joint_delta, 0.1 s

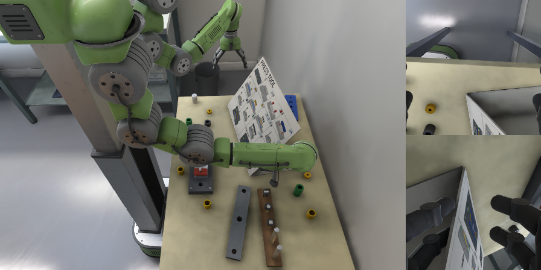R joints -1 -1 45 45 149 146 -53, 420 -82 80, -41 42 -81, -91 -10 41, 35, tips 18 -26 146, 18 25 146, -18 25 146, -18 -26 147. L joints 45 -31 62 81 119 149 -101, 315 428 162, 0 0 -100, 100 8 0, 126, tips 18 74 147, 18 -74 147, -18 -74 147, -18 74 147. Torso joints 830. Base. Camera 298 -644 927, -8 63 -77, 100 7 -5

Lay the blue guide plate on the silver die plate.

R507437524551508507517499t500500500i500500500m500500500r500501499 L500500500501500500500500 B500500500
